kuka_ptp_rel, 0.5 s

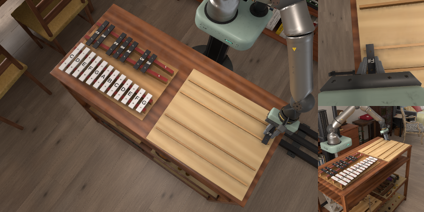R joints -56 45 -1 87 -26 38 73, 446 490 886, 34 1 -94, 4 -100 0, 22. Torso joints 522. Base. Camera 904 278 1942, -26 -21 -94, -59 81 -2

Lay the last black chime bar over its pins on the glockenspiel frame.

PTP_REL {A1 1.08, A2 -4.09, A3 0.84, A4 0.72, A5 0.97, A6 3.04, A7 -2.23}
GRIP(12.8)
